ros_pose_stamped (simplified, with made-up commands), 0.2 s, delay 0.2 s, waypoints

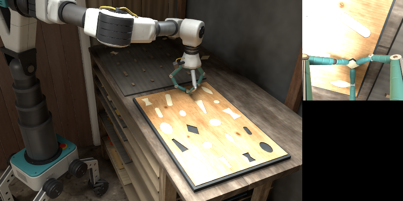R 335 -670 -1, -3 -2 -100, 71 70 -4, 23, tips 0 -18 167, 15 9 166, -16 9 167. Base. Camera -651 -1197 716, 67 49 -56, 59 -81 0
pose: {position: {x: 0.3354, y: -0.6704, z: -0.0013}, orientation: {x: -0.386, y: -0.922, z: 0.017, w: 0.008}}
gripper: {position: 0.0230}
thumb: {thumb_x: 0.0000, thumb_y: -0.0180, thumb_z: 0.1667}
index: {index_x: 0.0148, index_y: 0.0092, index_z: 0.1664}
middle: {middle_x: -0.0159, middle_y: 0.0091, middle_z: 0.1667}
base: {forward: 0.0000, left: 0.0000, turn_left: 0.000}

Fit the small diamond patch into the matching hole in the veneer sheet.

pose: {position: {x: 0.3349, y: -0.6692, z: -0.0029}, orientation: {x: -0.386, y: -0.922, z: 0.016, w: 0.008}}
gripper: {position: 0.0253}
thumb: {thumb_x: 0.0000, thumb_y: -0.0185, thumb_z: 0.1662}
index: {index_x: 0.0153, index_y: 0.0097, index_z: 0.1670}
middle: {middle_x: -0.0169, middle_y: 0.0100, middle_z: 0.1667}
base: {forward: -0.0001, left: 0.0000, turn_left: 0.000}
